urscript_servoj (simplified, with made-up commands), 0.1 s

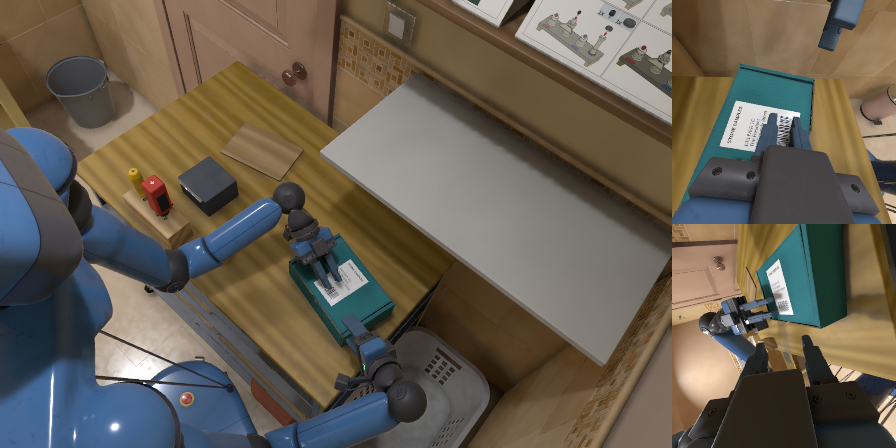R joints 12 13 105 66 -111 21, 498 -108 160, 4 86 -50, -2 -50 -86, 50. L joints -1 14 101 51 -98 -67, 533 39 111, 11 -77 -63, -99 -13 -2, 20. Torso joints 674. Base. Camera 212 -401 1241, 31 43 -85, 87 -49 7
right: servoj([0.2057, 0.2355, 1.8312, 1.1547, -1.9392, 0.3688])
right: rq_move(119)
left: servoj([-0.0121, 0.2407, 1.7542, 0.8890, -1.7176, -1.1733])
left: rq_move(200)
set_torso([0.674])
set_base([0.000, 0.000, 0.0000])

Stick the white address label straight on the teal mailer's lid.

right: servoj([0.2048, 0.2338, 1.8351, 1.1545, -1.9392, 0.3701])
left: servoj([0.0547, 0.2374, 1.8298, 0.9022, -1.8033, -1.1610])
left: rq_move(118)
set_base([0.000, 0.000, -0.0001])
